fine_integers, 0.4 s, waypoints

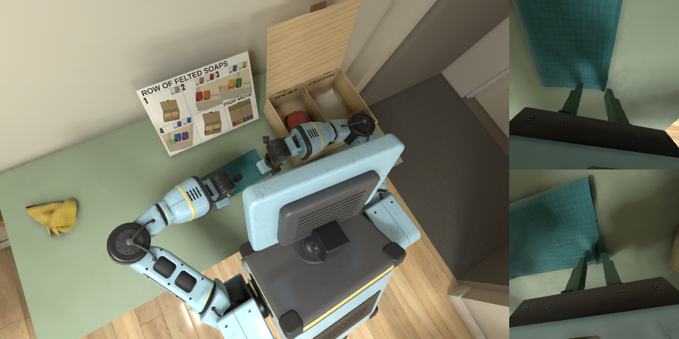R 427 -85 845, -1 9 -100, 3 -100 -9, 28. L 421 149 851, 4 14 -99, -100 9 -3, 40. Base. Camera 224 201 1868, 22 -23 -95, -49 -87 10
42735,-8452,84484,-30546,-498,67,2839,42117,14945,85110,-20356,22249,1176,3997,0,0,0

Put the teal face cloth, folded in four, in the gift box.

42684,-6671,89302,-30821,-761,-1137,2839,43928,13877,90488,-17506,25015,1114,3997,5,-24,-1
